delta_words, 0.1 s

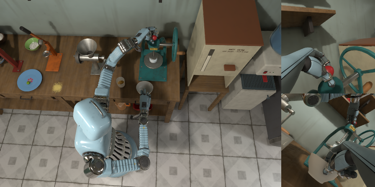R -33 1484 614, 5 82 56, 7 -57 82, 0, tips 16 81 126, 25 96 127, 7 97 127, -9 62 70, -20 61 61. L 46 1121 866, 56 83 -1, -42 27 -87, 31, tips 16 -65 128, 24 -113 127, 6 -112 127, -11 -109 122, -27 -112 106. Camera 1571, -4 92 39, 100 4 0

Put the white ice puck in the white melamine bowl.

R right 23 up 30 away 6 tipnear 4 ccw 3t502518492i498491496m499489495r500500496l501500496 L right 1 up 18 away 2 tipaway 0 close 15t501484497i499513498m500508498r500502500
